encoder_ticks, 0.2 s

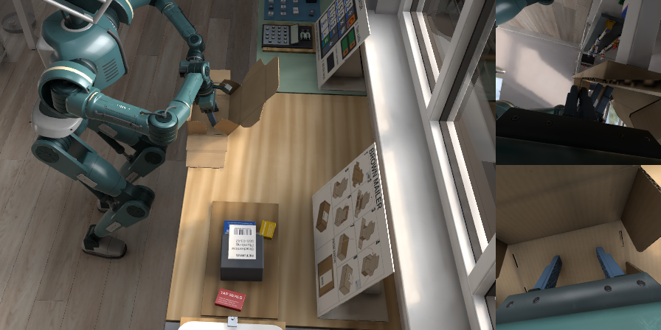R joints 83 17 -94 99 -111 83 -100, 454 1 17, 24 2 -97, 8 -100 0, 65. L joints 38 67 -66 117 135 -35 97, 359 104 29, 8 -93 -35, 100 9 0, 6. Torso joints 265. Base. Camera 696 -1431 1417, -5 65 -75, 99 10 2
2994,2236,984,3176,786,2991,906,65,2484,2812,1295,3383,3579,1650,3147,6,265,0,0,2048

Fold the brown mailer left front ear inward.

2978,2239,975,3167,779,2972,898,65,2487,2807,1296,3376,3581,1640,3146,6,264,0,0,2048
